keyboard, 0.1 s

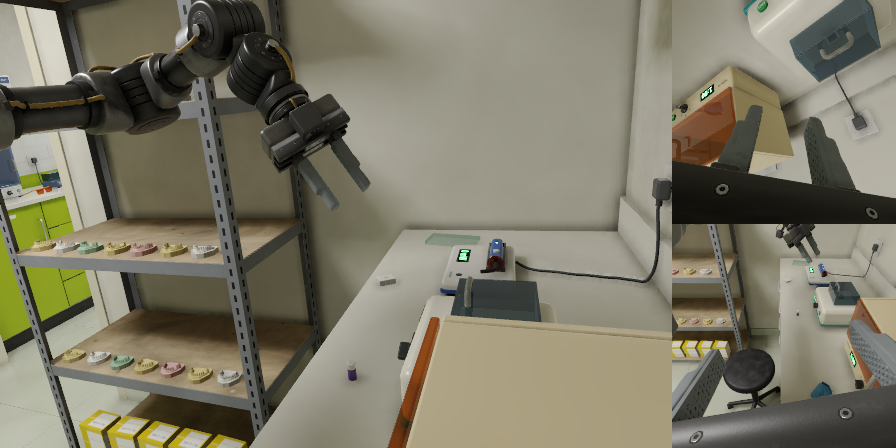R -325 -23 43, 35 30 89, 93 -23 -29, 110. L 2 116 570, 49 79 -37, 85 -36 38, 39. Camera 433, -3 27 96, 100 10 0

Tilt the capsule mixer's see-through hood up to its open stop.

L> d14 f8 i4 e2 x13
